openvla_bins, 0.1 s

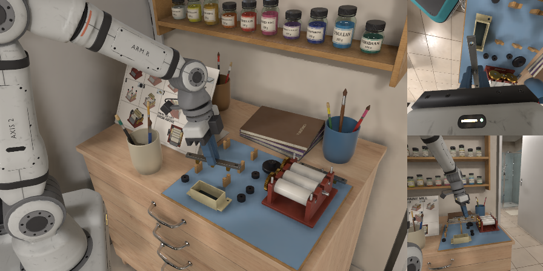R 23 55 867, 26 84 47, 38 -54 75, 13. Camera 722, -7 -82 -57

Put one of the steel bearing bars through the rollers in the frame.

142 116 124 127 105 115 1
